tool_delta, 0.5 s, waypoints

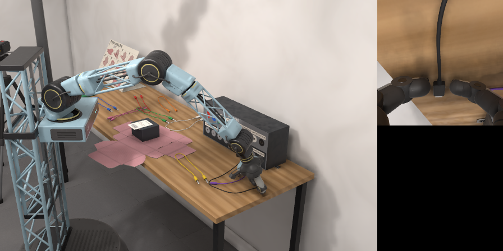R 306 1105 1728, 33 93 19, -38 -6 92, 26, tips 0 -26 157, 30 123 159, 0 23 160, -30 125 156. Base. Camera 1112, 0 42 91, 100 0 0

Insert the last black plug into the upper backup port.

R501500501500500500487t500506501i500502498m500491500r500499501 B500500500
